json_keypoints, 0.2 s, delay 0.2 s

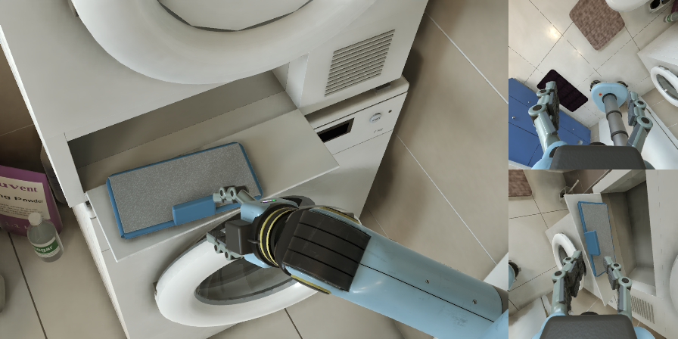R 351 -322 96, 58 -39 -72, 32 -70 64, 36. L 614 242 181, 0 0 -100, 0 -100 0, 104. Camera 230 59 825, 12 -53 -84, -95 -30 5
{"right": {"points": [282.1, -275.4, 182.1, 342.2, -302.4, 77.9, 360.4, -341.7, 113.9]}, "left": {"points": [614.3, 241.5, 300.9, 614.3, 179.6, 180.8, 614.3, 303.6, 180.9]}}

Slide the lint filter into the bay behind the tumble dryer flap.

{"right": {"points": [296.1, -272.9, 158.5, 364.6, -302.1, 60.3, 383.3, -337.5, 99.9]}, "left": {"points": [614.4, 241.3, 300.8, 614.4, 179.3, 180.8, 614.4, 303.3, 180.8]}}
